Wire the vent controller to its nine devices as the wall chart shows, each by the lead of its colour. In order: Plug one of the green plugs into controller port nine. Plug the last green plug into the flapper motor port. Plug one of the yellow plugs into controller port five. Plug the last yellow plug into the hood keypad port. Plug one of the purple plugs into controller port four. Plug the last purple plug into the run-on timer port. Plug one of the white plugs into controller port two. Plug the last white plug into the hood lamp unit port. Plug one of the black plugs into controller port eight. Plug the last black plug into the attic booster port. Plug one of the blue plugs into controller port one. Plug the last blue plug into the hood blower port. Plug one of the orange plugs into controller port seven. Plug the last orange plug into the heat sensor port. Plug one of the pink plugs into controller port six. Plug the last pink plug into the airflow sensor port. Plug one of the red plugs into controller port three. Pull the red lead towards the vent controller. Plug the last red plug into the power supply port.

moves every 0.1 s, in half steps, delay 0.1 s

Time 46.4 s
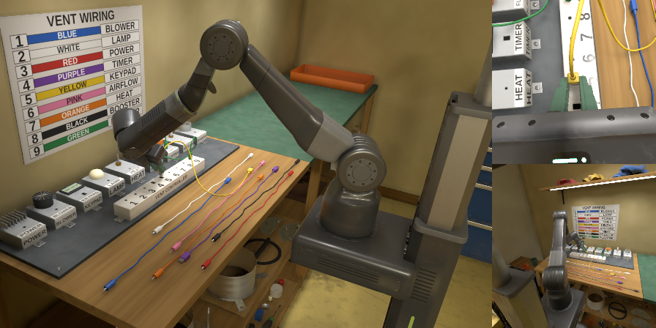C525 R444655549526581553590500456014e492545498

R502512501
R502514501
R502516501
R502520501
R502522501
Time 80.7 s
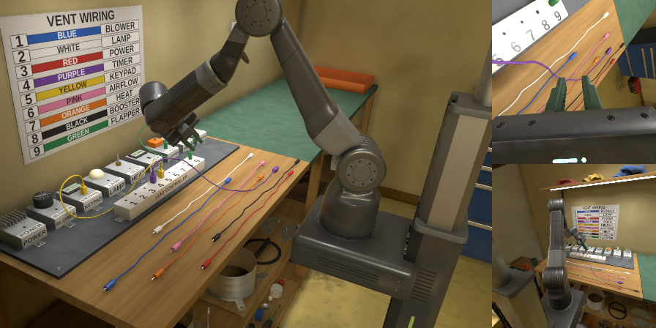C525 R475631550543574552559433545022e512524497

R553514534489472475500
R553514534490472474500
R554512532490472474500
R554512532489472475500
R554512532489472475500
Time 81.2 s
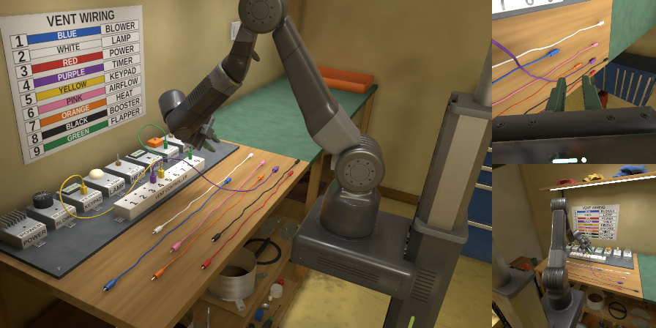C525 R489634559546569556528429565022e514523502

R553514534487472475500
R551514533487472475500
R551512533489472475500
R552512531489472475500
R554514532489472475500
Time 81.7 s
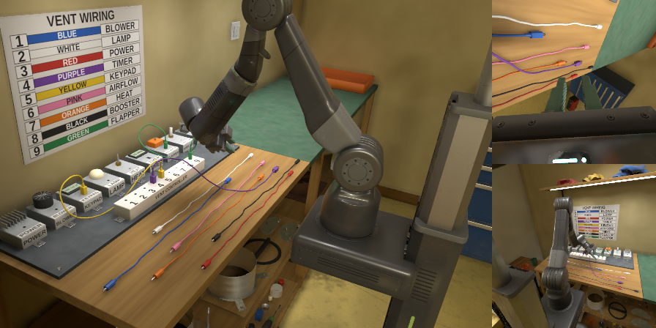C525 R502638568547565560493435575022e516523508

R551514533490472474500
R551514533490472474500
R552512531489472475500
R552512531489472475500
R549514532489472475500
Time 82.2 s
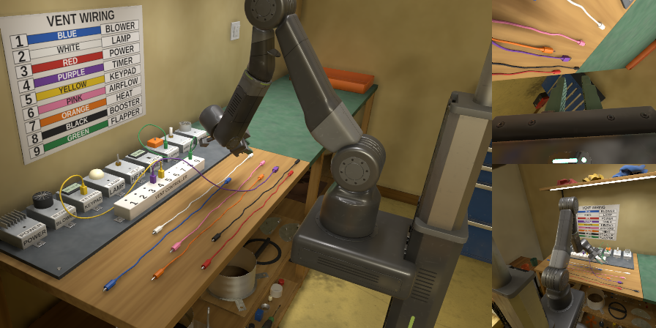C525 R516642577545561566459449575022e519523517

R547518532487472475500
R544522528487472475500
R540526524489472475500
R536530522489470475500
R532532521489470475500
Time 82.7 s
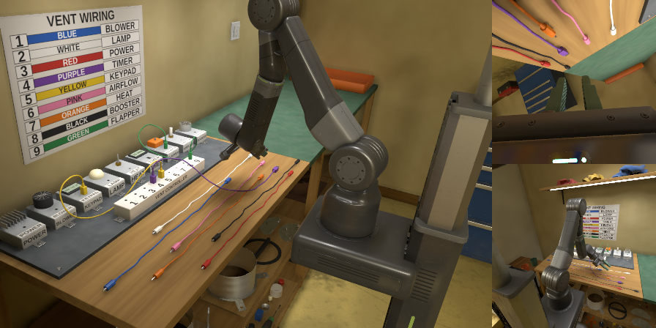C525 R528650585540558571428473564022e521527529

R531536520489472475500
R528536516489472475500
R526536516489472475500
R524534515490474478500
R519526511492482483500
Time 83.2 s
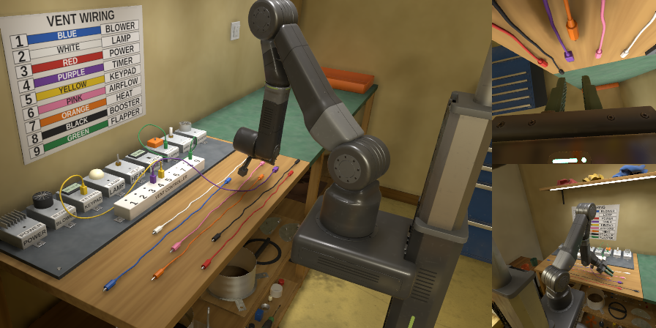C525 R534659589536557574412494547022e522535543

R513516506494488489500
R506506501
hold
R503498499
hold
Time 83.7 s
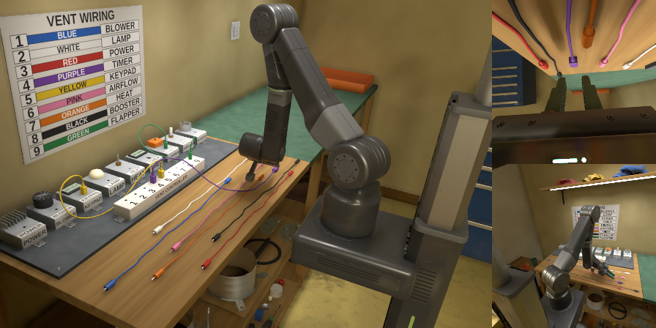C525 R536661590535558574409500542022e523537546

R502500501
R505506509
R511514520
R516522533
R519528541
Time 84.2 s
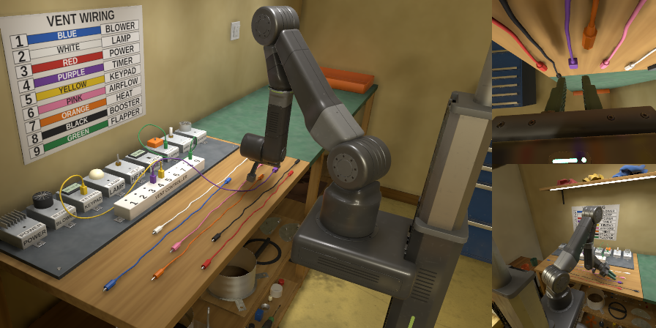C525 R538664594535558574409500542022e525540552

R517532536500498500500
R514530523
R508524512
R503516503
hold
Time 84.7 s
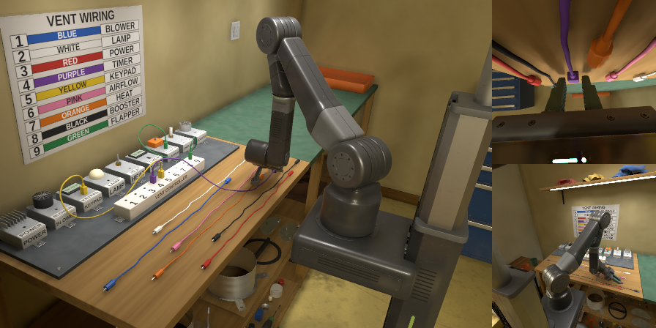C525 R540671601534558574409500542022e528547560

R501500498
R501500498502500501477
hold
hold
hold
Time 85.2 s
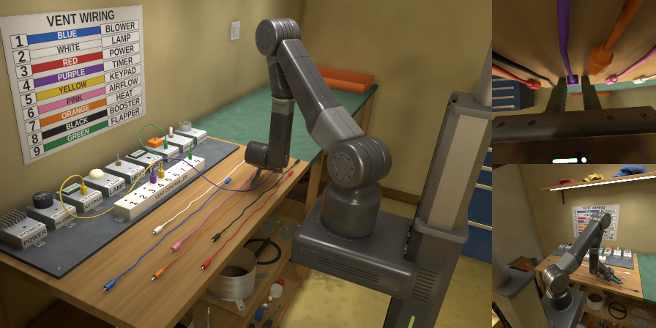C525 R540672601534557575409500542015e527548561

hold
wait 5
R502496496
hold
R500498496
hold
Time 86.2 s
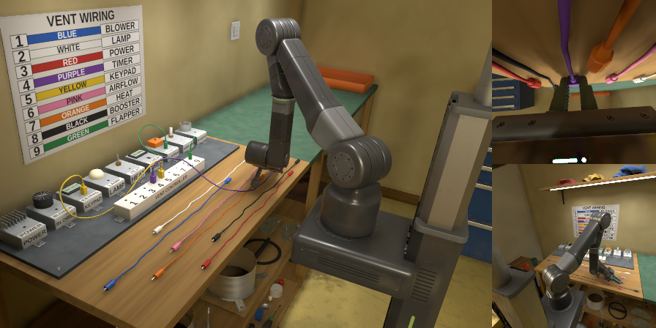C525 R540671600534557575409500542014e527547561

hold
R501490498
R499478497
R493458497495500502500
R482442496489500504500
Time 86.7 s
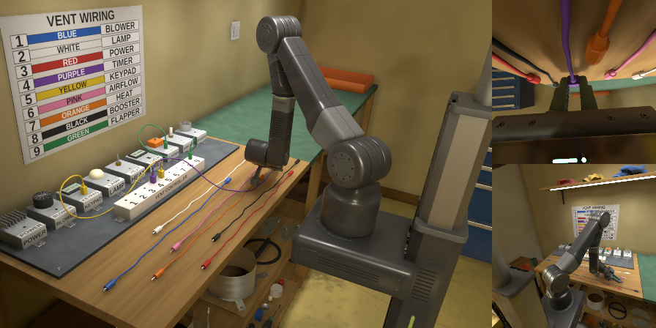C525 R539667600534558574409500542014e529543557

R468428493484500506500
R456422492481502509500
R448416490475502511500
R443414490473500512500
R439414491470500513500
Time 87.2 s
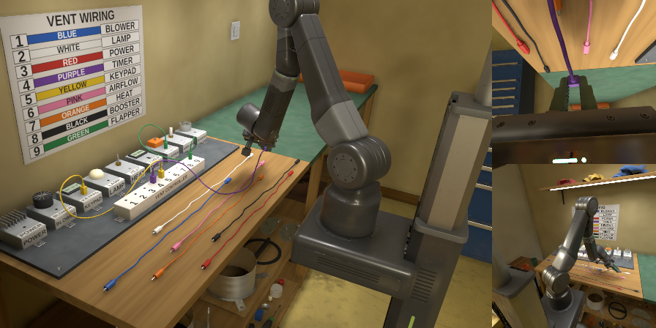C525 R527647599528574561409500542014e536521535

R437418490469502515500
R433424488469502515500
R429430487468500514500
R423440486468500514500
R418450484468500514500
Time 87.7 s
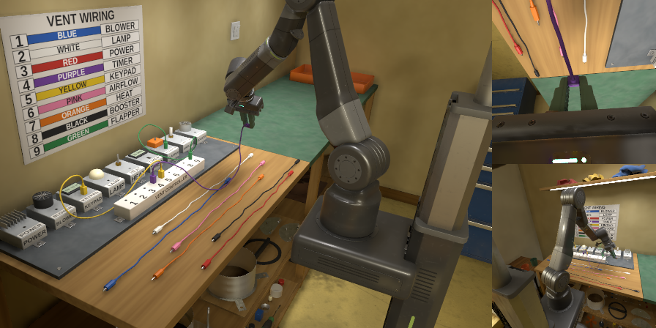C525 R506626596515593535410499543014e541512521

R409462484468500514500
R403470486468500514500
R397478486468500514500
R395484485468500514500
R393488486468502514500
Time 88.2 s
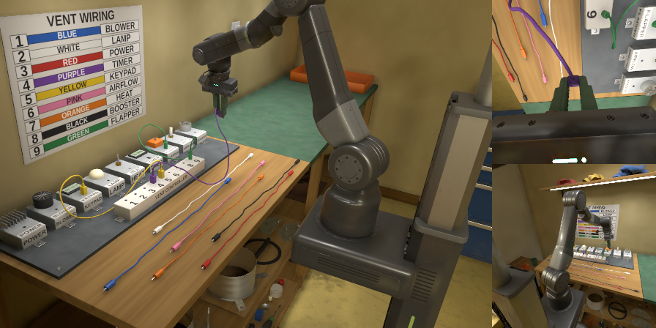C525 R482619593504599509410499543014e533518525

R393490486468502514500
R395494487469502515500
R399498486469500515500
R405506487469500515500
R413516488472502514500
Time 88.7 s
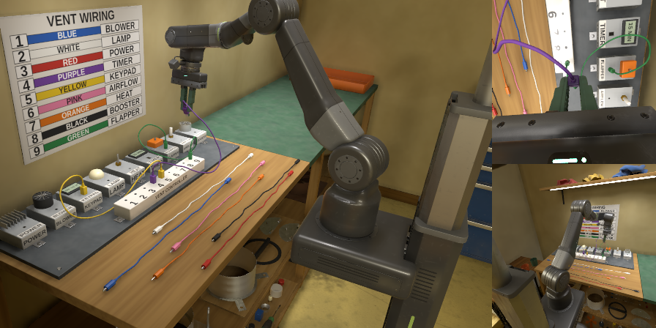C525 R454618590491598481410500543014e519532535

R422530490473502512500
R430542491473502512500
R440556493475502511500
R449566493478502510500
R456572492478502510500
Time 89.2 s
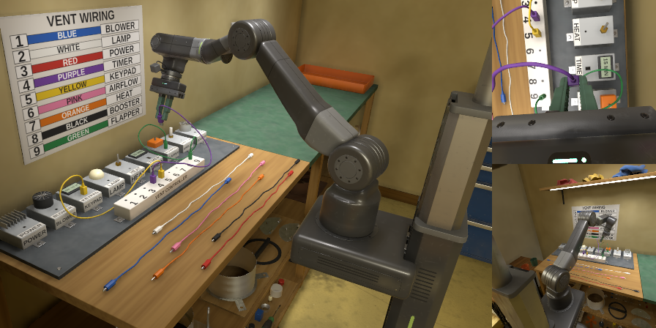C525 R435630588481589459410500543014e507551545

R461572494480502511500
R469568495483502508500
R478564495489502506500
R486556496494502504500
R496548498
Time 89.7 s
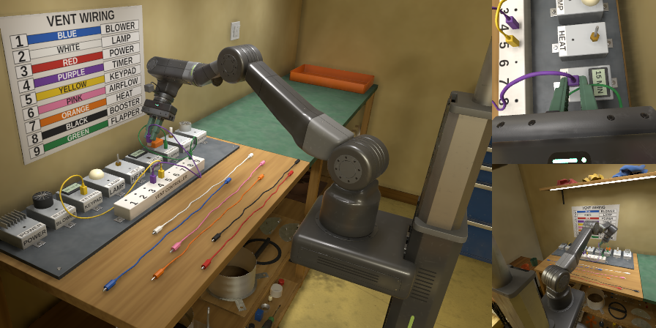C525 R427648587474582448410500544014e502568551

R501534498
R502522496500500500500
R501510498
hold
hold
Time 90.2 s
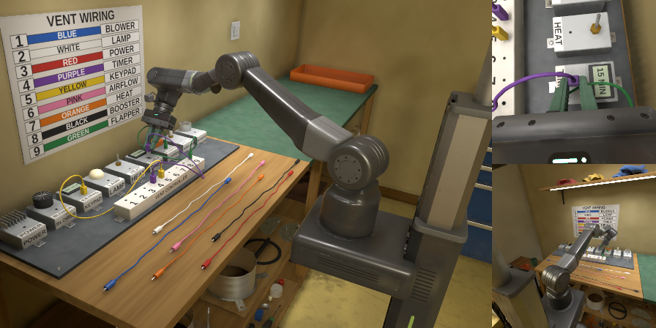C525 R427653587474581448410500544014e501571552

hold
R503506497
R504512495499500502500
R503514497
R501510498
R501512498
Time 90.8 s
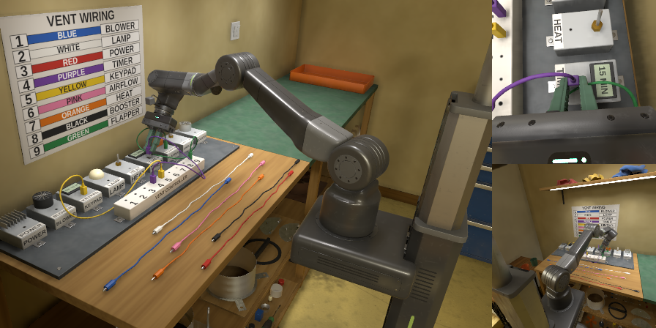C525 R427657587474581448410499544014e501572553

R502514496
R503518499
R503520499
R503520499
R503524499
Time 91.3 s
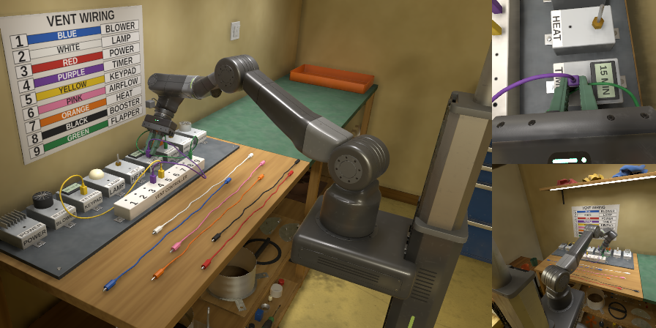C525 R427659587473580447410499544014e500574553

R503524499
R503516499
R503510499
R503502499
R503498499
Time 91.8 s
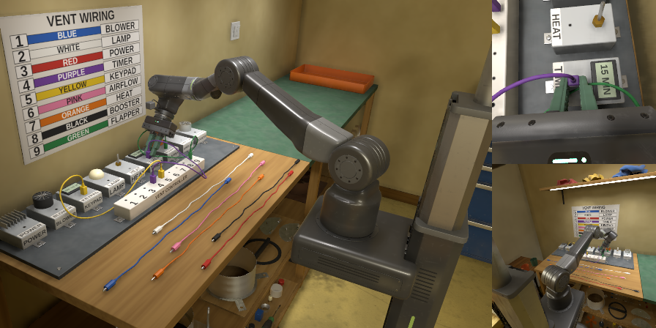C525 R427660587473581447410499544014e500575553

R503494499
hold
hold
R503498499
R503500499500500500510
R503500499500500500508
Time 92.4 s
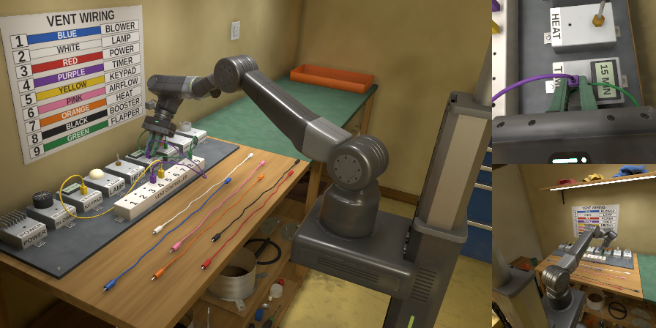C525 R427660587474581448410499544014e500574553

hold
hold
hold
hold
R501500498
hold
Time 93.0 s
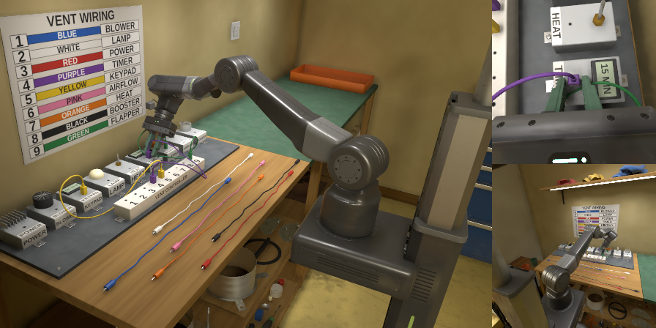C525 R427660587474581448410499544022e500574553

hold
R505490504
R508478512
R515456526
R520438535
R524424541503500497500
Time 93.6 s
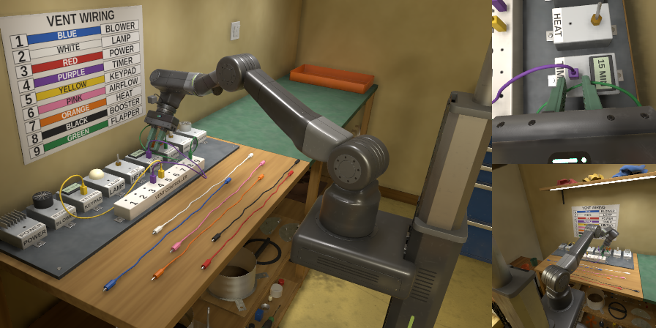C525 R430652592474581448410499544022e503572555

R524420539508500497500
R527418534514500493500
R534418528522500490500
R545430522528500486500
R557446519531500485500
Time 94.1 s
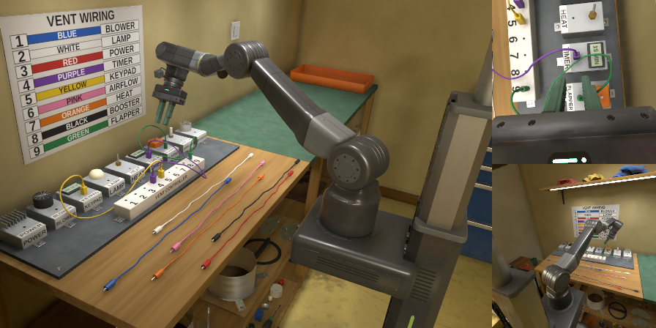C525 R440630602481591464410499544022e508559552

R573468519533500484500
R584484517534500482500
R591494516534500482500
R596500516536500483500
R596504516537500481500
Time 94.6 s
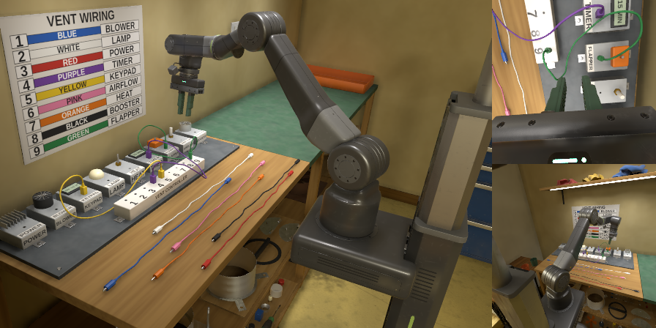C525 R463627607496600493411499545022e518538542

R596506516537500481500
R591512516536498483500
R591520516536500483500
R587528516537500481500
R583536515537500481500
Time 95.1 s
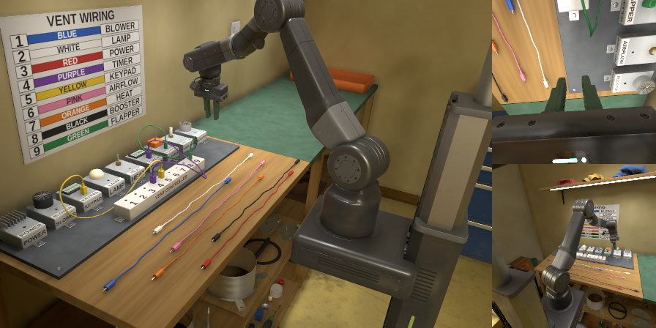C525 R484631611511597522410500544022e526527535

R579542513536500483500
R577548514536502483500
R571554513536500483500
R562558512536500483500
R554560511536500483500
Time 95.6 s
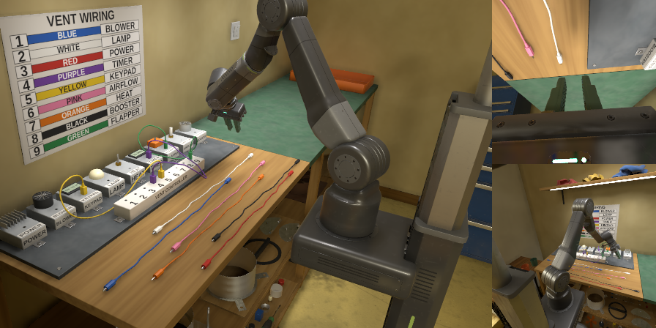C525 R504644615526582551411500545022e526528537

R544560508536500483500
R534560506533500484500
R525556507532500486500
R517542505525498489500
R511526500516498494500
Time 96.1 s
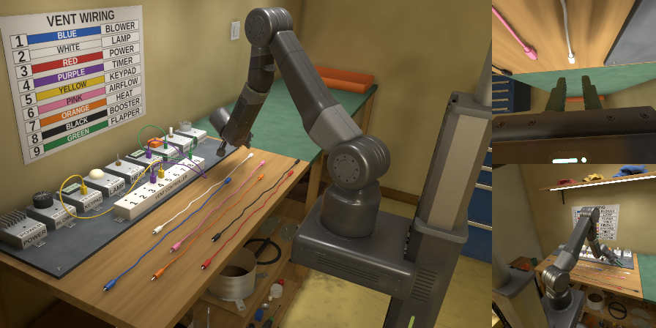C525 R512659617536560571410501544022e518542548

R506510501508500497500
R503502499
hold
hold
R505504509
R511512520
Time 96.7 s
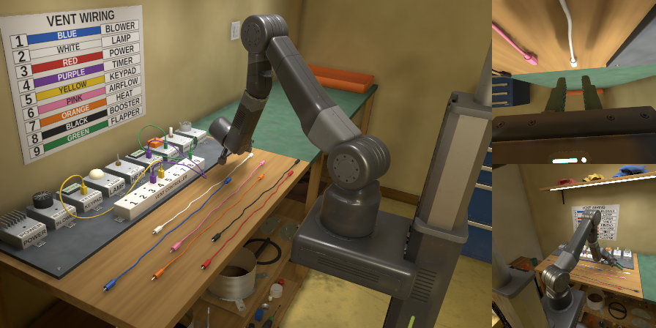C525 R513661617537557573410500544022e517545550

R518522534
R520528539
R518532534
R514530523502498501500
R508522512
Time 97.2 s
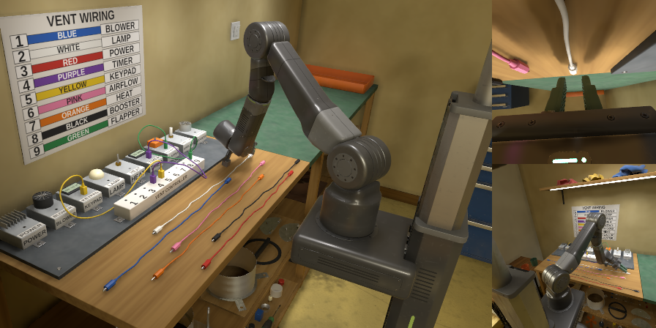C525 R517668626537557573410500544022e520552558

R504514506
R500508500
hold
hold
R502496496500500500477
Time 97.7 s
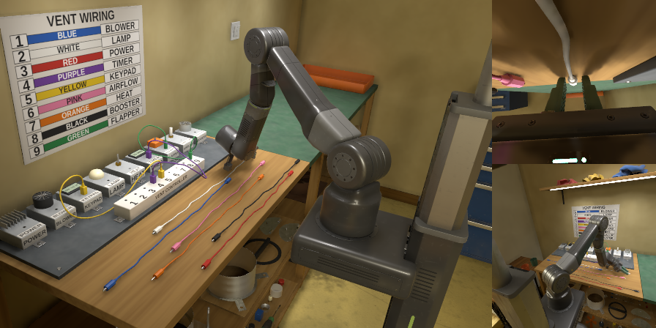C525 R517672628536557574410500544022e520554560

hold
hold
hold
hold
hold
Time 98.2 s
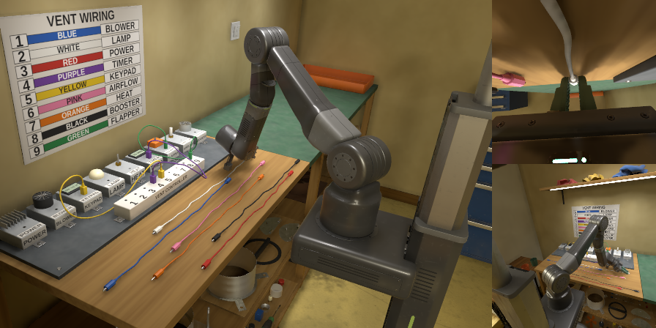C525 R518671628536557574410500544012e520554560

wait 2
R501490498
R499478497499500502500
R494458489494500504500
R485442478491500505500
R473432462485502509500
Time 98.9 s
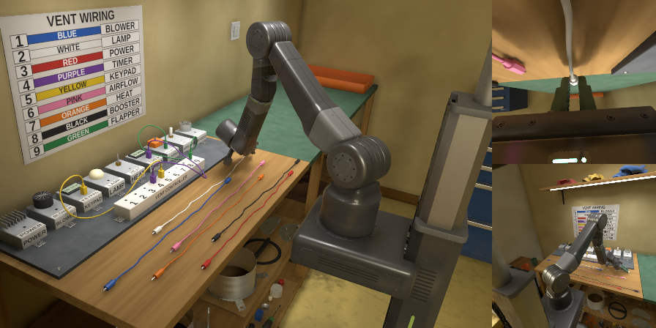C525 R516664626534561572410499544012e522546555

R461434448477502512500
R452436435472502514500
R446442428469502515500
R440450422469502517500
R439458414467502516500
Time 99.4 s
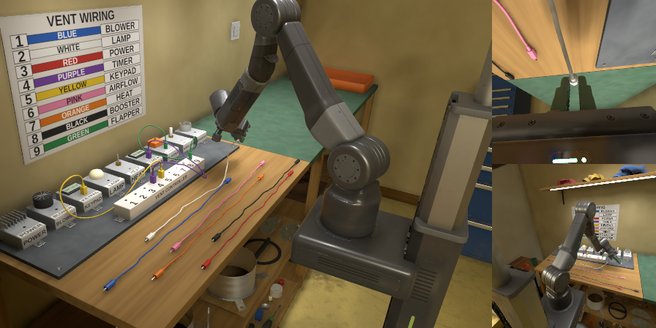C525 R503648609526580554411498545012e524529536

R437464409467502516500
R439470406466502518500
R440476402466502518500
R443482401466502518500
R445486397465502515500
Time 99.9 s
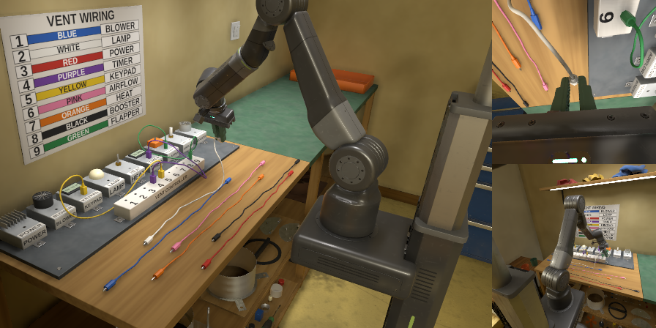C525 R486641585512595528412497547012e526521521

R443488396464502517500
R443490395466502518500
R445490395466502518500
R445490395464502517500
R445492395464502517500
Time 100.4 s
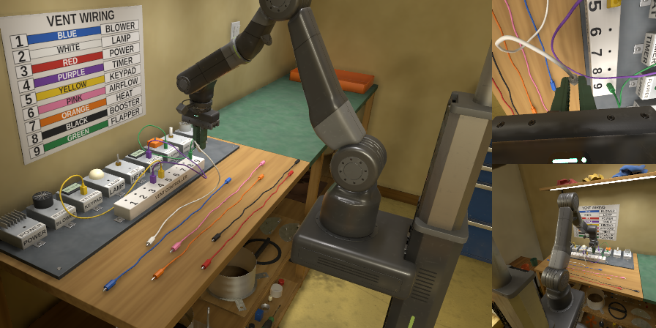C525 R470638557496600497413498549012e526518514

R446496400467502516500
R446500404467502516500
R447510411469502515500
R446518420469502515500
R447530427472502514500
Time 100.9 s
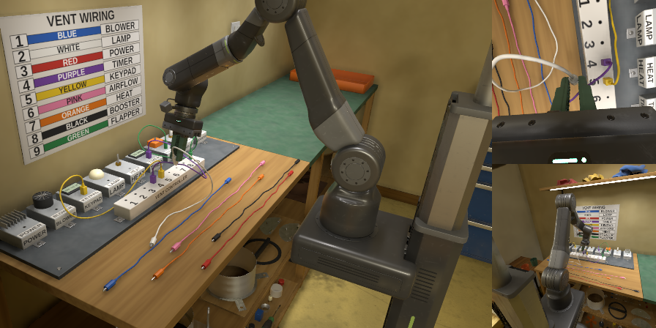C525 R455639532481594470414499551012e522520511

R449538436472502514500
R452546446475502511500
R451548457478502510500
R453542473483502508500
R455532489489502506500
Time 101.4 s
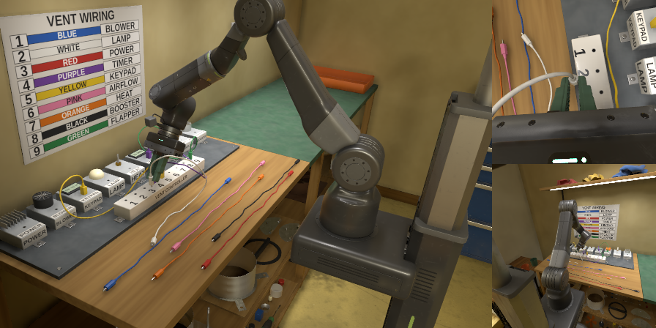C525 R440650519471583452414500552012e510530514

R458520506
R460512515
R471506516
R483504510
R491502505
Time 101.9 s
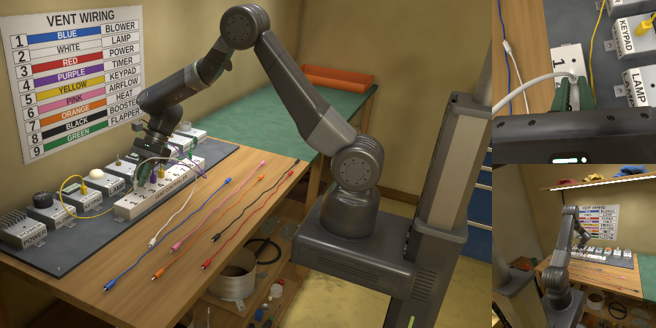C525 R431653522470582451415500552012e504536517

hold
hold
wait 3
R504498502
hold
hold
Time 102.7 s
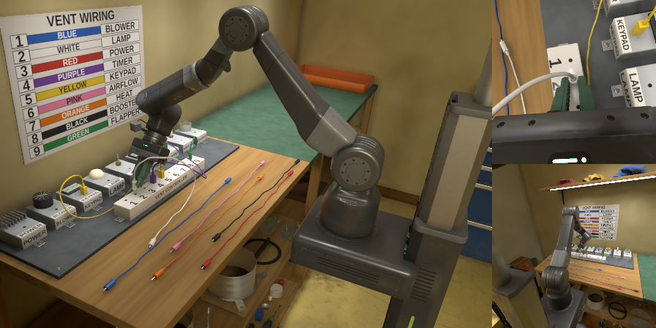C525 R431654522470582451415500552012e503537517

hold
R501504498500498500500
R502510496
R502512496
R501510498
R503510499
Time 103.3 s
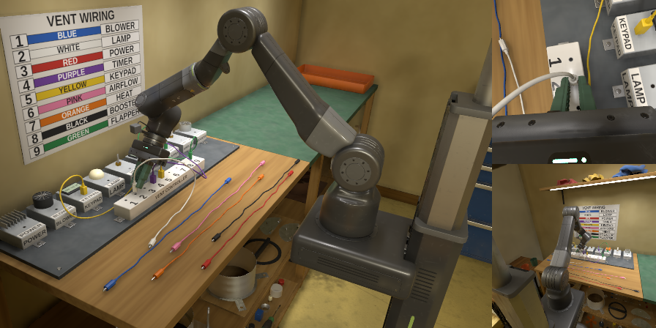C525 R431656522470582450414500552012e502538517

R503514499
R503518499
R503520499500500500500
R503524499
R503524499
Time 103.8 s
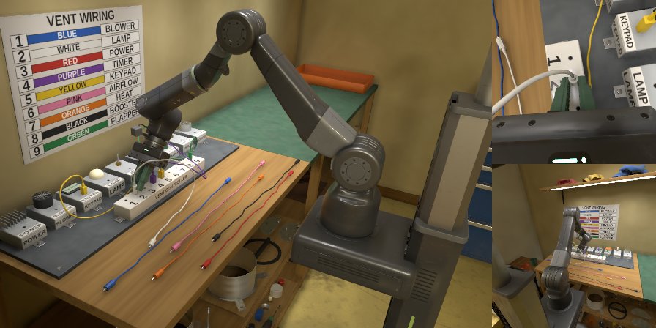C525 R431658522469581449414500552012e501540518

hold
hold
R501514498
R501506498
R501502498
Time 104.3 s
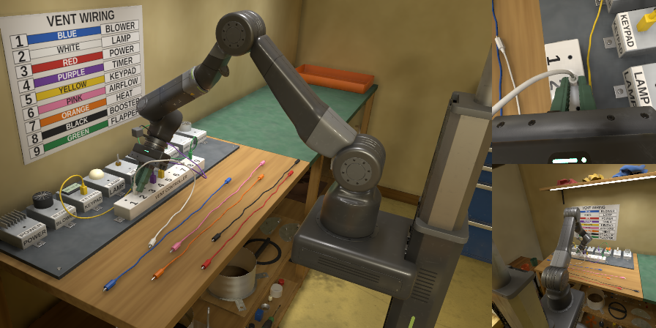C525 R431658522470581449414500551012e501540518

R501498498
hold
hold
hold
R501500498500500500511
hold
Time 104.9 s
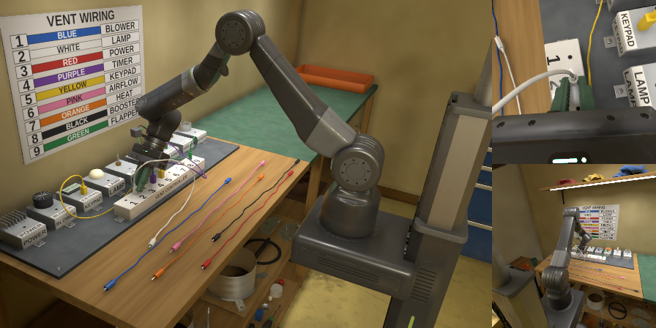C525 R431658522470581450414500551012e501540518

hold
R503500499
hold
hold
hold
R505490504
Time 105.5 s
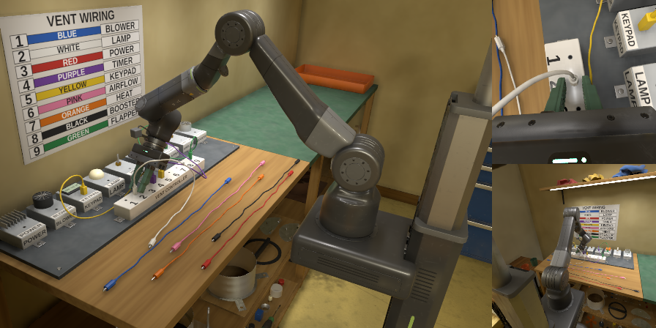C525 R431658522470581450414500551023e501540518

R510476513
R517456525
R522440536
R526428540499502497500
R527422538498506495500
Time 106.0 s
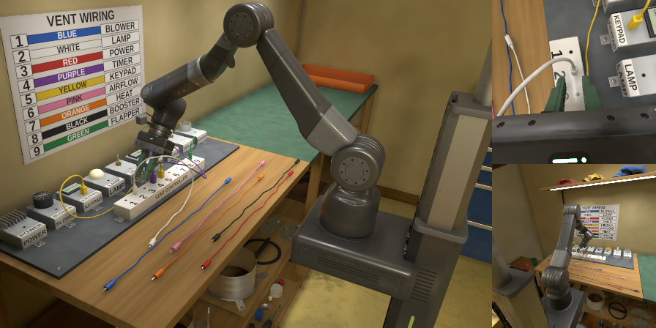C525 R435646529471581450415501552023e508533519

R525420528496512489500
R523424517494516484500
R521438503494520480500
R519454491493524475500
R516474479492526474500
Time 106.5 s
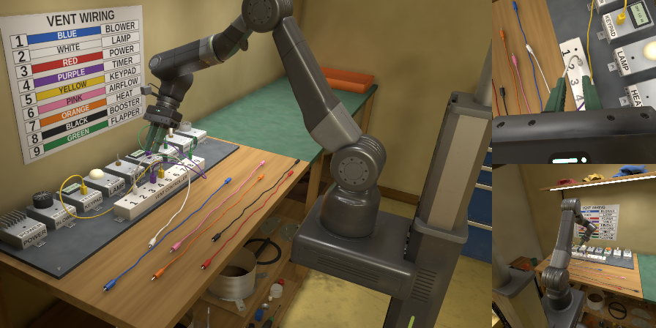C525 R441629532475583450426516565023e518524517

R513488471492526474500
R512496468490526474500
R513496466490526474500
R513498466492526474500
R513498464492526474500
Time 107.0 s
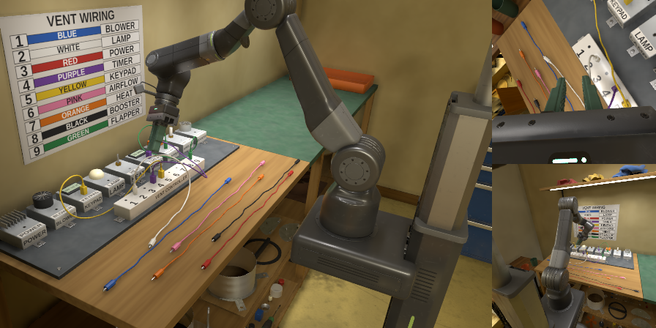C525 R444627524483584448450538578023e518523513

R513500464492526474500
R513500466492526474500
R513502466492526474500
R512504468490526474500
R511506470490526474500
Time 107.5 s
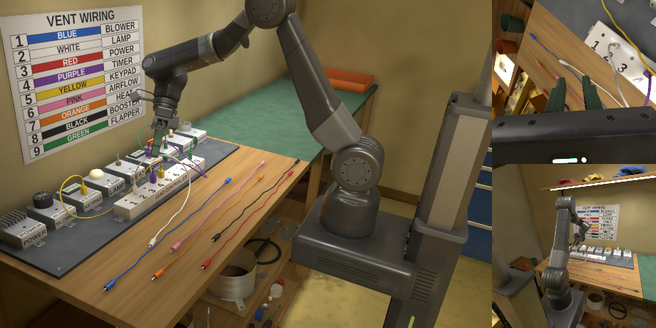C525 R446628515489583445481553583023e518522510

R510510472492526474500
R510514472492526474500
R510516472492526474500
R509520474492526474500
R509522475492526474500
